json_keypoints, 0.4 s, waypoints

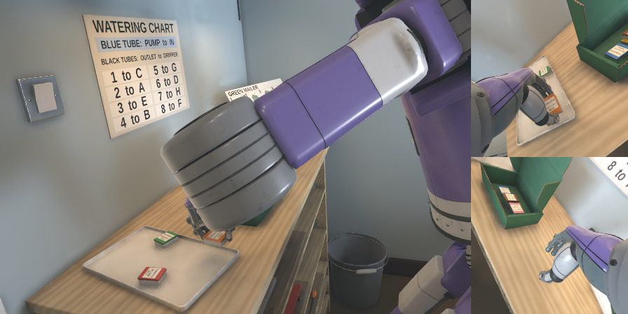R 390 -377 905, -8 -4 -100, 86 50 -9, 46, tips 15 16 125, 24 77 125, 6 77 125, -10 41 66. L 413 146 884, -8 1 -100, -98 16 8, 41, tips 15 -18 124, 23 -74 125, 6 -74 125, -10 -41 59. Base. Camera 100 700 1241, 39 -87 -30, -92 -38 -11
{"right": {"points": [399.6, -372.6, 1024.5, 361.6, -394.0, 907.9, 418.7, -360.8, 902.0], "thumb": [15.3, 15.6, 124.7], "index": [24.0, 77.0, 125.2], "middle": [6.4, 76.8, 125.0], "ring": [-10.1, 40.6, 66.1]}, "left": {"points": [422.9, 145.3, 1003.8, 383.1, 151.3, 886.6, 443.5, 141.6, 881.7], "thumb": [14.9, -17.7, 124.1], "index": [23.4, -73.9, 125.3], "middle": [5.8, -74.1, 125.1], "ring": [-10.0, -40.5, 58.6]}, "base": [0.0, 0.0, 0.000]}

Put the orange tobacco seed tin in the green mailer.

{"right": {"points": [399.7, -372.3, 1024.5, 361.8, -393.7, 907.9, 418.8, -360.5, 902.1], "thumb": [15.2, 15.9, 124.7], "index": [23.2, 77.1, 125.2], "middle": [6.7, 77.5, 125.5]}, "left": {"points": [405.0, 104.7, 1042.4, 372.3, 108.1, 924.6, 418.7, 102.4, 920.9], "thumb": [15.8, -30.6, 122.5], "index": [22.7, -66.6, 124.2], "middle": [5.7, -68.0, 123.8], "ring": [-10.1, -42.1, 55.6]}, "base": [-0.1, -0.2, 0.000]}
